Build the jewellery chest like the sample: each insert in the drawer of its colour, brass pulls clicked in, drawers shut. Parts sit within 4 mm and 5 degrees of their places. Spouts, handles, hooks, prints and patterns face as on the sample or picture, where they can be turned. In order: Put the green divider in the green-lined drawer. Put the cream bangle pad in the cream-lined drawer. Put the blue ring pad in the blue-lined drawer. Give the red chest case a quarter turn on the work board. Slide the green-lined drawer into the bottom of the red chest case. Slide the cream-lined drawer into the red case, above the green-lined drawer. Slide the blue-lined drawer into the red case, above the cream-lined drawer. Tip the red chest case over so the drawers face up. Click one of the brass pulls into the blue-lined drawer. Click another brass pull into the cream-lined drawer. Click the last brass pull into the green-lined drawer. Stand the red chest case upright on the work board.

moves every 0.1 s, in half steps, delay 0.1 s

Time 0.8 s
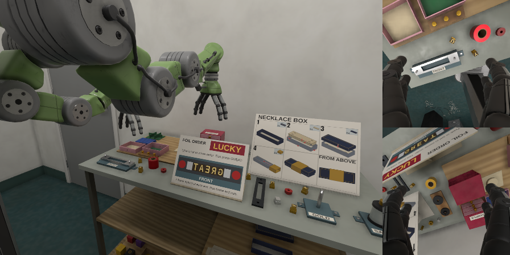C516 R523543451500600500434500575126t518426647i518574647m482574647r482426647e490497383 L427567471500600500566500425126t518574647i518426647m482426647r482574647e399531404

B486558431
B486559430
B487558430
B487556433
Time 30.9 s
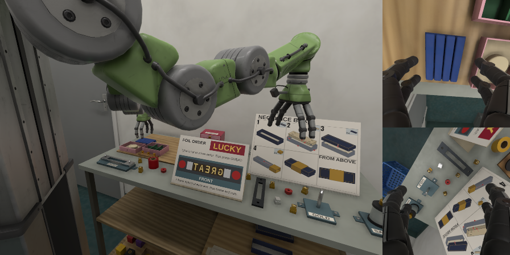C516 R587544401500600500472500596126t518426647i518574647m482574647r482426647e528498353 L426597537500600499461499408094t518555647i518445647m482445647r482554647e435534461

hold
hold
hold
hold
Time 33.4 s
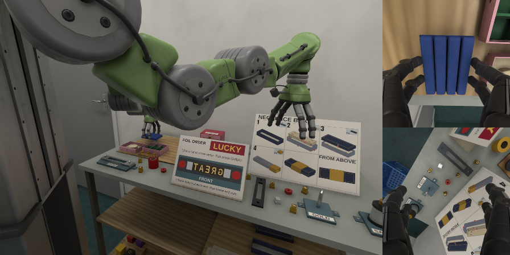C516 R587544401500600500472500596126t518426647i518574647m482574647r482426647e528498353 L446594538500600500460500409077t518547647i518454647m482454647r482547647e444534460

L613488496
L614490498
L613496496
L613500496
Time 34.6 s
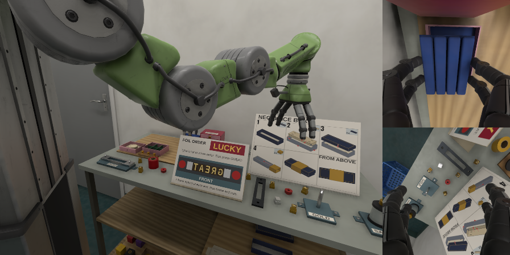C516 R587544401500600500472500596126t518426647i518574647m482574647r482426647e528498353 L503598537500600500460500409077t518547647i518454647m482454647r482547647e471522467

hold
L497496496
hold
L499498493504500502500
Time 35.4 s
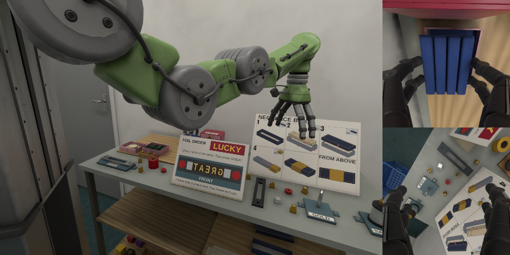C516 R587544401500600500472500596126t518426647i518574647m482574647r482426647e528498353 L503599535496600508459506409077t518547647i518454647m482454647r482547647e471529460

L501506485
L502504487
L500504491496500498500
L500502496493500497500
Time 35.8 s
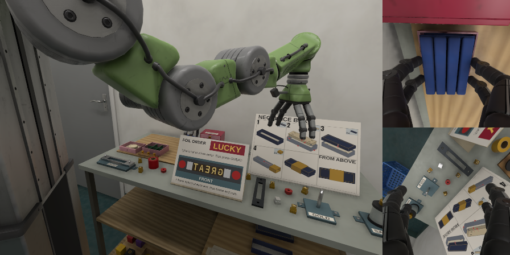C516 R587544401500600500472500596126t518426647i518574647m482574647r482426647e528498353 L503601533496600509459506409077t518547647i518454647m482454647r482547647e471531458

L499502497491500496500
L497506496489500495500
L498504499490500493500
L496502498494500495500
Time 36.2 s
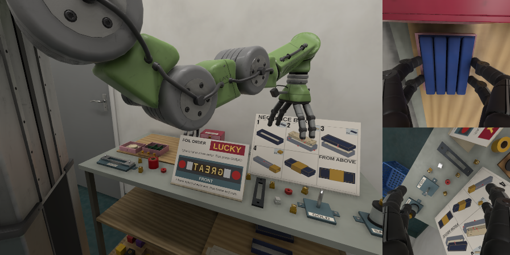C516 R587544401500600500472500596126t518426647i518574647m482574647r482426647e528498353 L503602533500600502460501409077t518547647i518454647m482454647r482547647e471528462

L496498498495500497500
hold
hold
hold
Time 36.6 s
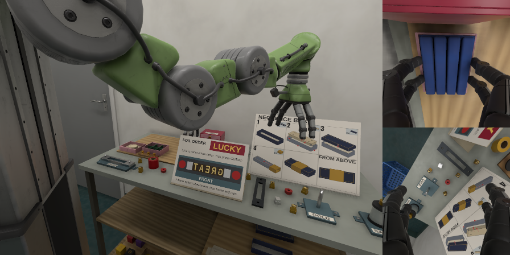C516 R587544401500600500472500596126t518426647i518574647m482574647r482426647e528498353 L503602533500600500460500409077t518547647i518454647m482454647r482547647e471526463

L494498495
L488498492
L481498489
L477498487
L482498487
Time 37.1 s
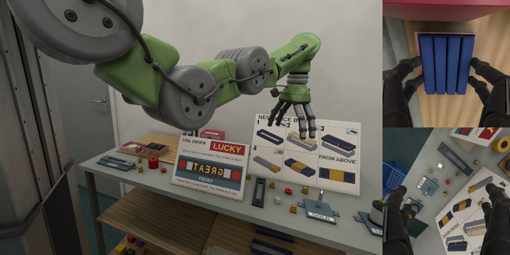C516 R587544401500600500472500596126t518426647i518574647m482574647r482426647e528498353 L500602531500600500460500409077t518547647i518454647m482454647r482547647e469529461

L487498490500498500500
L492498494
hold
hold
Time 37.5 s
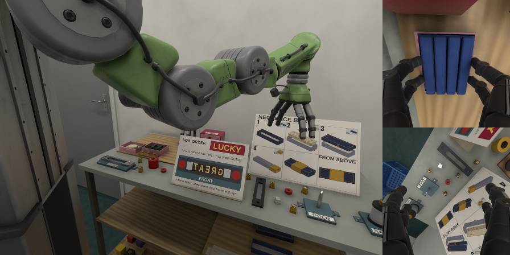C516 R587544401500600500472500596126t518426647i518574647m482574647r482426647e528498353 L498602531500600500460500408077t518547647i518454647m482454647r482547647e467530460

hold
L497500496t500497500i500505500m500505500r500494500
Lt500499500i500500501m500500501r500500501
Lt500501500i500499500m500499500r500501500
Lt500502500i500499500m500498500r500502500
L499498497t500503500i500498500m500498500r500502500
L498496495t500503500i500497500m500497500r500503500
L494486488500506500500t500507500i500492500m500492500r500507500
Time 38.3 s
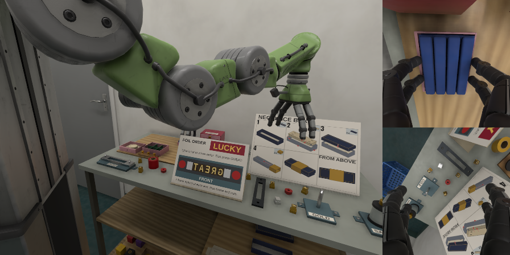C516 R587544401500600500472500596126t518426647i518574647m482574647r482426647e528498353 L498602531500600500460500408083t518550647i518451647m482451647r482549647e467530460

L491472478500514500500r500506499
L483460457500526500500i500495499
L478450434500540500500
L478444415500554500500
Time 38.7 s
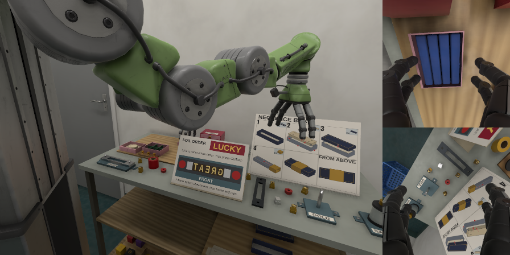C516 R587544402500600500472500596126t518426647i518574647m482574647r482426647e528498353 L496597524500600500448500415096t518556647i518444647m482444647r482555647e464534451

L484440402498566499500t500501499i500499500m500499499r500502500
L496442401497574501500t500507499i500493500m500493499r500507500
L512444404497578501500t500512500i500488500m500488500r500512500
L533446412497580501500t500515500i500484500m500484500r500516500
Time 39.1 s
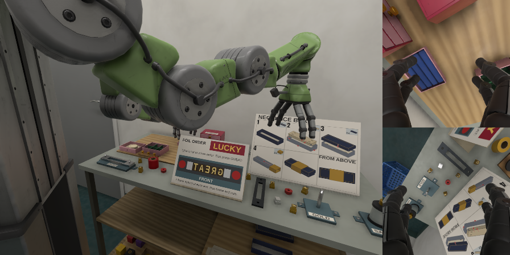C516 R587544401500600500472500596126t518426647i518574647m482574647r482426647e528498353 L494584505501600501413501450104t518560646i518440647m482440647r482560647e459537434

L550450417497578501500
L568460426497578501500t500506500m500494500
Re502502501 L581474437497576501500e529472485
L581490450497564501500e534476494
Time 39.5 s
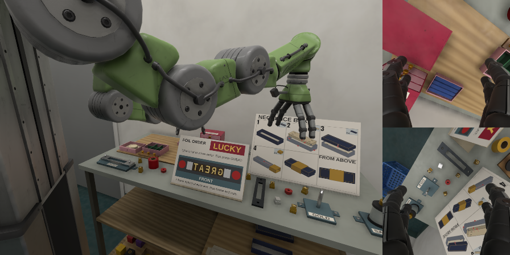C516 R587544401500600500472500596126t518426647i518574647m482574647r482426647e528498354 L508574487500600500401500512126t518574647i518426646m482426647r482574647e463533428

L569506462500550500500e533492500
L548516474500532500500
L527512486498518499500
L510506494499508497500
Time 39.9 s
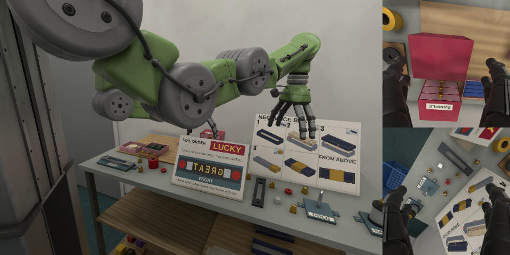C516 R587544401500600500472500596126t518426647i518574647m482574647r482426647e528498354 L519577481499600500408499538126t518574647i518426647m482426647r482574647e468533427

hold
hold
L499498497
hold
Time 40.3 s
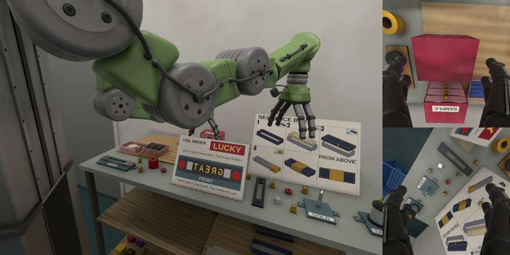C516 R587544401500600500472500596126t518426647i518574647m482574647r482426647e528498354 L520577481500600500408500539126t518574647i518426647m482426647r482574647e467533427

Lt500505498i500495498m500496498r500505498
Lt500514492i500486493m500486493r500514493
Lt500522485i500477486m500477486r500523486
Lt500522483i500477484m500477484r500523484
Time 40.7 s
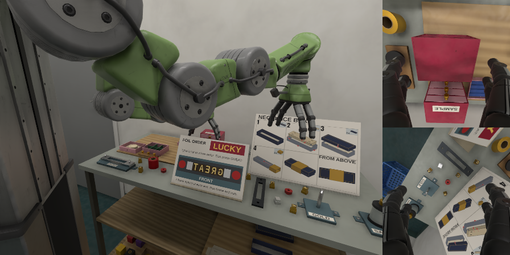C516 R587544401500600500472500596126t518426647i518574647m482574647r482426647e528498354 L520577481500600500408500539126t518587639i518414641m482414641r482586641e467533427

Lt500514488i500484488m500484488r500516488
hold
hold
hold
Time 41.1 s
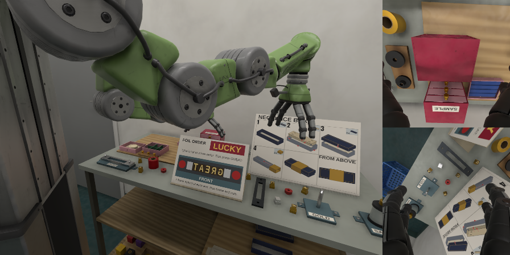C516 R587544401500600500472500596126t518426647i518574647m482574647r482426647e528498354 L520577481500600500408500539126t518601627i518398629m482398629r482602629e467533427

L499500497t500497502i500503502m500503502r500497502
L499502497t500491507i500510506m500509506r500491506
L499504497t500488509i500513508m500512507r500487508
L498508495t500489509i500513508m500512507r500488508
L498516495t500488509i500511508m500510507r500490507
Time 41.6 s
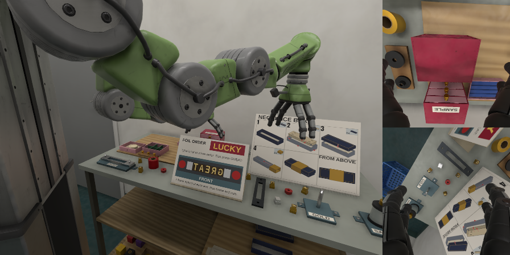C516 R587544401500600500472500596126t518426647i518574647m482574647r482426647e528498354 L520578481500600500408500539126t518591635i518409635m482408635r482592635e467534427

L500522496i500505503m500506504
L502532496t500495503i500505503m500505504r500493504
L500540496t500500499m500504502
L499536497t500496501i500511505m500511505r500488505
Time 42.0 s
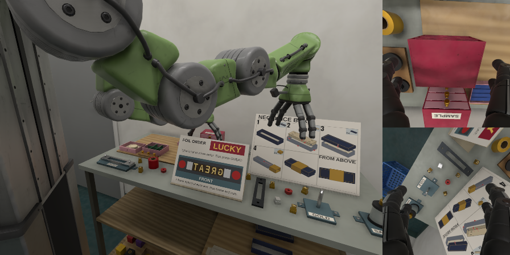C516 R587544401500600500472500596126t518426647i518574647m482574647r482426647e528498354 L520586481500600500408500539126t518582642i518417641m482416641r482582642e467538426

L499522497t500497502i500503502m500505503r500496502
L499510497t500492505i500506504m500508504r500493503
L496502498t500492504i500507503m500508503r500491502
Lt500491503i500509503m500510502
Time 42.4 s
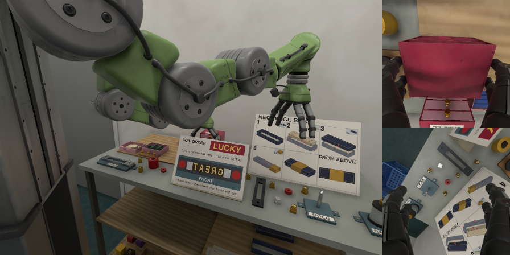C516 R587544401500600500472500596126t518426647i518574647m482574647r482426647e528498354 L520589481500600500408500539126t518576645i518423644m482424645r482575645e467539426

Lt500493501i500508501m500505501
Lt500502499i500509503m500509503r500490503
Lt500496502i500518506m500519506r500480506
Lt500488504i500527506m500529506r500470506
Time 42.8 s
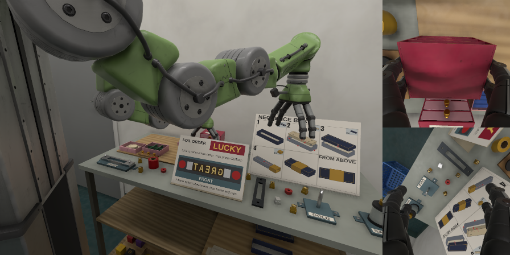C516 R587544401500600500472500596126t518426647i518574647m482574647r482426647e528498354 L520589481500600500408500539126t518573646i518429646m482429646r482571645e467539426

Li500525505m500526505
L497496496i500523505m500524505
L496492498502496501500
L492484503502484501500
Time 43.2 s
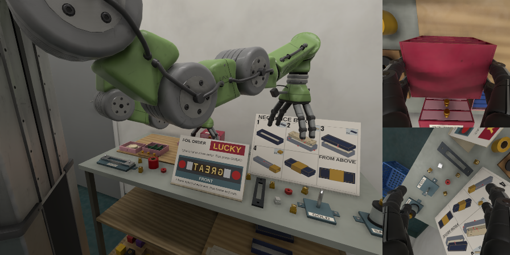C516 R587544401500600500472500596126t518426647i518574647m482574647r482426647e528498354 L520589481500600500407500538125t518572646i518431647m482431647r482571646e466539426

L487478505500468500500
L478478509500452500500
L473478514500438500500
L470482517500430500500
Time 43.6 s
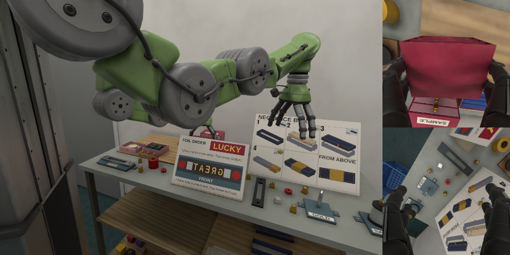C516 R587544401500600500472500596126t518426647i518574647m482574647r482426647e528498354 L516585483500600500400500506125t518572646i518431647m482431647r482571646e465536427

L470488517500426500500
L468494516500424500500
L467496518500424500500
L467498518500424500500e491496505
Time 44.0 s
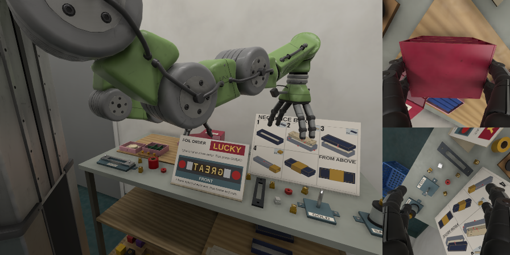C516 R587544401500600500472500596126t518426647i518574647m482574647r482426647e528498354 L510584488500600499413500451125t518572646i518431647m482431647r482571646e462533427

L468502516502424501500
L471508515502430501500
L474512512502440501500
L481516508500454500500
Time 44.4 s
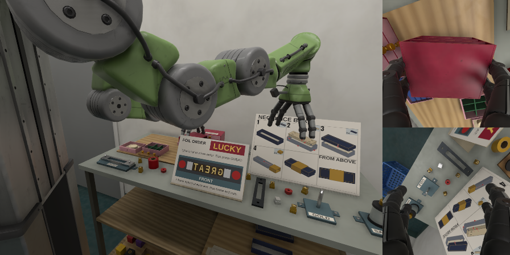C516 R587544401500600500472500596126t518426647i518574647m482574647r482426647e528498354 L504585491500600500444500417125t518572646i518431647m482431647r482571646e460532428

L487516505500472500500t500487503i500522504
L493512501501486498500
L496508498
hold
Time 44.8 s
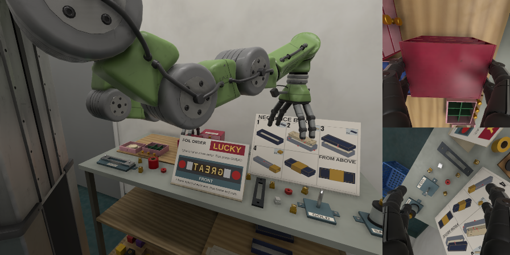C516 R587544401500600500472500596126t518426647i518574647m482574647r482426647e528498354 L502589492501600500461500408124t518571646i518431647m482431647r482570646e459533428

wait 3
Lt500494502i500511503m500512503r500485504
Lt500499500i500500501m500500501r500500501
Lt500501500i500499500m500499500r500501500
Lt500501500i500499500m500499500r500501500
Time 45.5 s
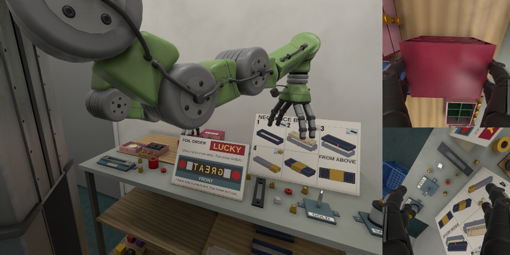C516 R587544401500600500472500596126t518426647i518574647m482574647r482426647e528498354 L502589492501600500461501408126t518573646i518428647m482428646r482573646e459533427

Lt500502501i500500501m500500501r500501501
Lt500502500i500499500m500499500r500501500
L499492497t500507497i500492497m500493497r500507497
L499482497t500510493i500488493m500489493r500510494
L496468498500496500500t500507495i500491494m500491494r500509495
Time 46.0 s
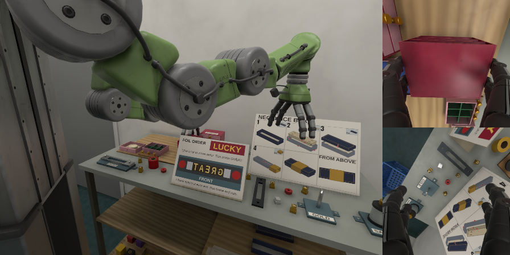C516 R587544401500600500472500596126t518426647i518574647m482574647r482426647e528498354 L502587492501600500461500408126t518581643i518421644m482421644r482580643e459533428

L489456499500490500500t500502498i500496497m500495497r500504498
L473454505500478500500m500499500
L455458510500462500500t500499501e489486504
L436472514499444502500r500499500e483496503
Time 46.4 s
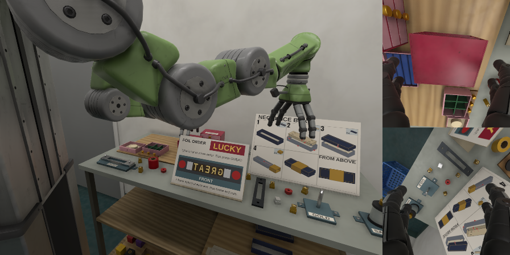C516 R587544401500600500472500596126t518426647i518574647m482574647r482426647e528498354 L497579494501600500476501403126t518583641i518417641m482417641r482584641e458529428

L421488518499432502500t500496503i500503502m500503502r500495503e477502502
Re502496501 L414498523500424500500t500495503i500505503m500506504r500493504e475508501
L414508523500422500500i500505503m500506503
L412516522499422502500t500497502i500505503m500507503r500494503
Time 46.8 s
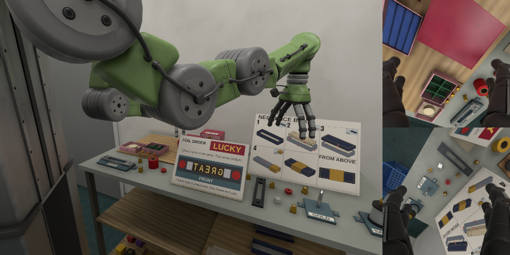C516 R587544401500600500472500596126t518426647i518574647m482574647r482426647e528498354 L479578499501600500530500405126t518579644i518420643m482421644r482578645e452530428

L413522521499422502500t500498502i500505503
L413532521502422501500t500497502m500503502
L418542519502428501500t500496502
L429552515501438503500t500496501i500507503m500508504r500493503
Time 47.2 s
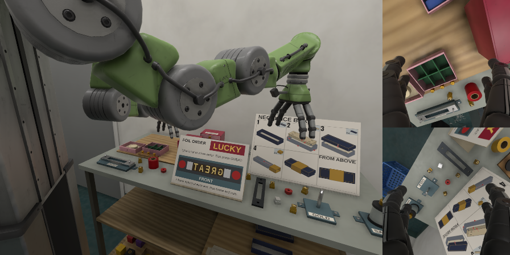C516 R587544401500600500472500596126t518426647i518574647m482574647r482426647e528498354 L463584503501600500573499431126t518576646i518425646m482425646r482575646e447530428

L445552514501452503500t500499500i500501500m500501500r500499500
L465542508502468501500
L481530502502484501500i500498499r500503499
L491514500502494501500
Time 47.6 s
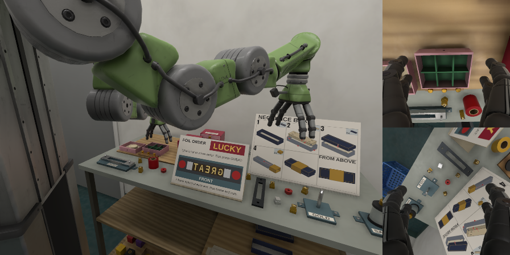C516 R587544401500600500472500596126t518426647i518574647m482574647r482426647e528498354 L453594506500600499591500458126t518574646i518427647m482428647r482573647e445533429

Lm500499500
hold
hold
hold
hold
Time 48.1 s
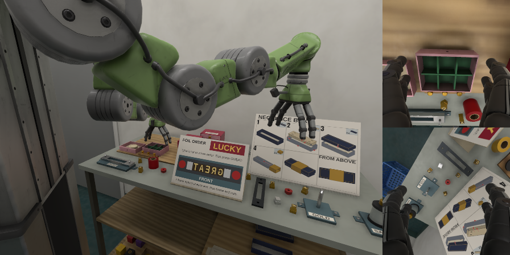C516 R587544401500600500472500596126t518426647i518574647m482574647r482426647e528498354 L452596506500600500591500459126t518574646i518426646m482426647r482574646e445534429

L499506497
L500514496
L500522496
L500530496
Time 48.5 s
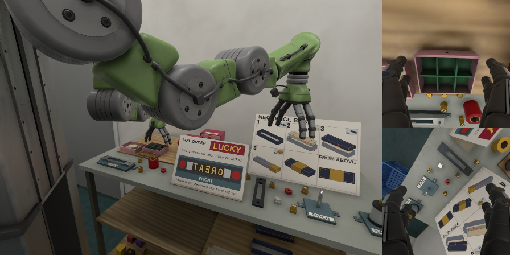C516 R587544401500600500472500596126t518426647i518574647m482574647r482426647e528498354 L453599506500600500591500459126t518574646i518426646m482426647r482574646e445535429

L499526497
L499518497t500496500i500503500m500503500r500497500
L499508497t500494500i500505500m500508500r500491500
L500500500t500494500i500505500m500505500r500495500
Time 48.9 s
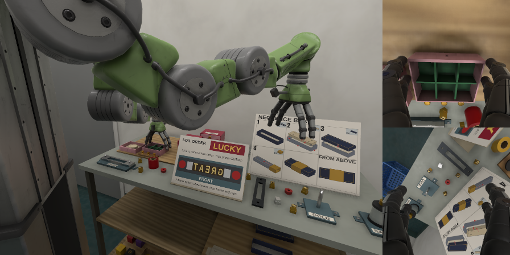C516 R587544401500600500472500596126t518426647i518574647m482574647r482426647e528498354 L453603506500600500591500459123t518569646i518430647m482431647r482569647e445536429

L500498500t500496500i500505500m500504500r500496500
Lt500497500i500505500m500499500r500501500
Lt500499501i500504501m500505501r500495501
Lt500495503i500509503m500511503r500488503
Lt500490503i500515504m500517503r500483503
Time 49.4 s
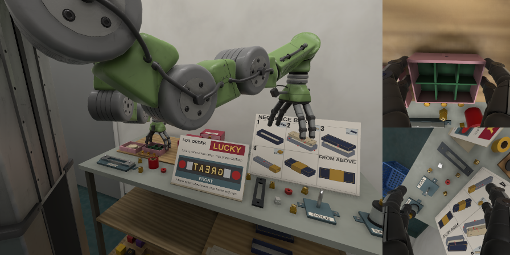C516 R587544401500600500472500596126t518426647i518574647m482574647r482426647e528498354 L453603506500600500591500459120t518568647i518433647m482433647r482568647e445536429

Lm500515503r500485503
L499498497
L499494497i500514503
L499488497
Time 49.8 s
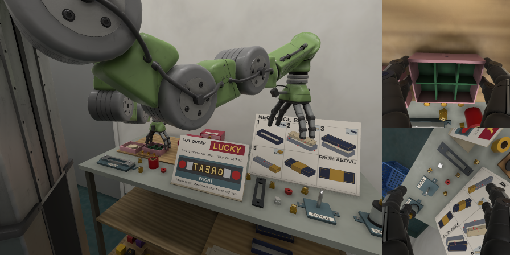C516 R587544401500600500472500596126t518426647i518574647m482574647r482426647e528498354 L453603506500600500591500459117t518567647i518434647m482434647r482566647e445536429

L499468497
L499446497
L499418497
L499396497
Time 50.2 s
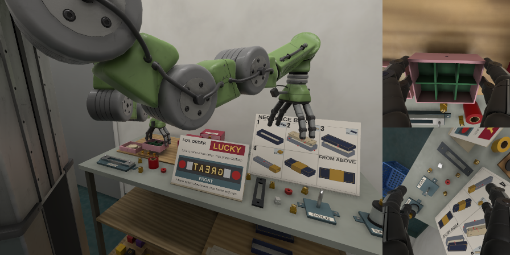C516 R587544401500600500472500596126t518426647i518574647m482574647r482426647e528498354 L453592506500600500591500459117t518567647i518434647m482434647r482566647e445532429

L503386499498502499500
L509386500498506499500
L524394505498512499500
L544406510500520500500
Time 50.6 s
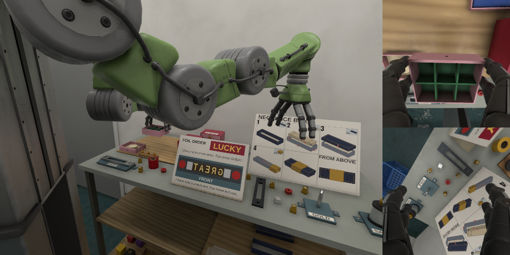C516 R587544401500600500472500596126t518426647i518574647m482574647r482426647e528498354 L457567507500600500588500453117t518567647i518434647m482434647r482566647e446522431

L568422515500532500500
L589440513500542500500
L602458509498550499500
L610470501500554500500
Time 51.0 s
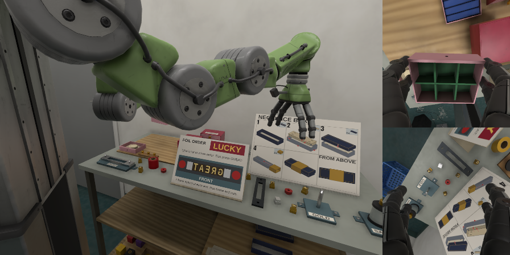C516 R587544401500600500472500596126t518426647i518574647m482574647r482426647e528498354 L477556510500600500569500427117t518567647i518434647m482434647r482566647e453515438

L613478491500558500500
L611486480500560500500
L610492468501560498500
L606498457501560498500
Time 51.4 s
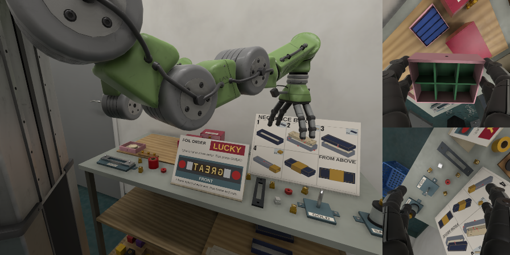C516 R587544401500600500472500596126t518426647i518574647m482574647r482426647e528498353 L498554507499600500536500407117t518567647i518434647m482434647r482566647e463512441

L601504446499560497500
L594512436499558497500
L587520428501556498500
L580528425500552500500
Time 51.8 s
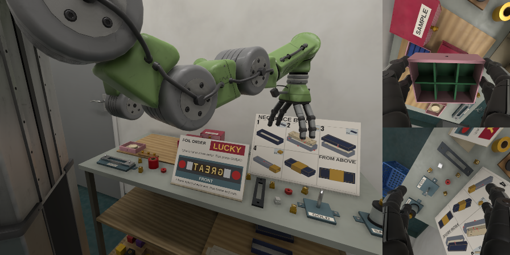C516 R587544401500600500472500596126t518426647i518574647m482574647r482426647e528498353 L519556494499600500493500400117t518567647i518434647m482434647r482566647e472515437

L567542428500546500500
L555560435499538497500
L537578449499528497500
L523592466500518500500
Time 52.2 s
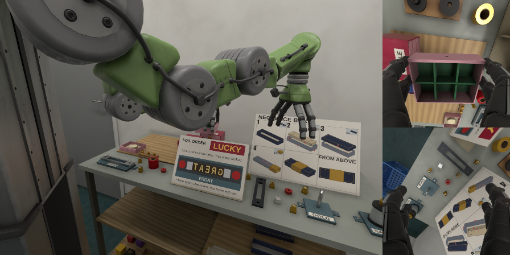C516 R587544401500600500472500596126t518426647i518574647m482574647r482426647e528498354 L532569481500600500464500407117t518567647i518434647m482434647r482566647e475524431

L509606482500508500500
L502610492
L497602496
L498584499501500498500
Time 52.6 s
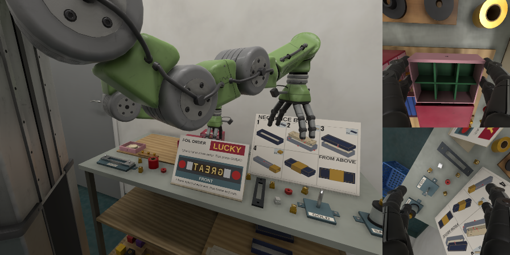C516 R587544401500600500472500596126t518426647i518574647m482574647r482426647e528498354 L533592479499600500461499408117t518567647i518434647m482434647r482566647e475535429

L498560499
L498534499
L496514498
L497502496
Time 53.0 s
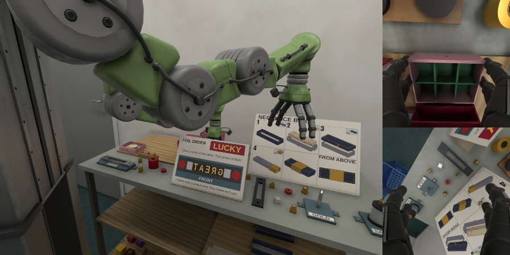C516 R587544401500600500472500596126t518426647i518574647m482574647r482426647e528498354 L533602479500600500460500408117t518567647i518434647m482434647r482566647e474539428

hold
hold
L494498499501500498500
L488498501
